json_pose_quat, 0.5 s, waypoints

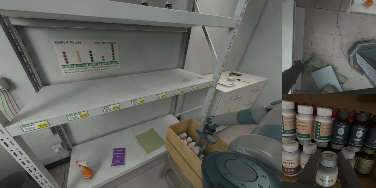R 225 -716 377, 6 20 -98, -96 27 0, 37. L 503 549 1105, 0 0 -100, 0 -100 0, 128. Base. Head -40 28. Camera 122 -60 1107, 68 -57 -46, -64 -77 0
{"right": {"position": [0.225, -0.716, 0.377], "rotation": [0.085, -0.600, 0.793, 0.064], "gripper": 0.037}, "left": {"position": [0.503, 0.549, 1.105], "rotation": [0.000, -1.000, 0.000, 0.001], "gripper": 0.128}, "base": [0.000, 0.000, 0.000], "head": [-0.700, 0.480]}

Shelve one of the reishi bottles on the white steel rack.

{"right": {"position": [0.277, -0.730, 0.479], "rotation": [0.092, -0.665, 0.741, 0.009], "gripper": 0.000}, "left": {"rotation": [0.000, -1.000, 0.000, 0.000]}}
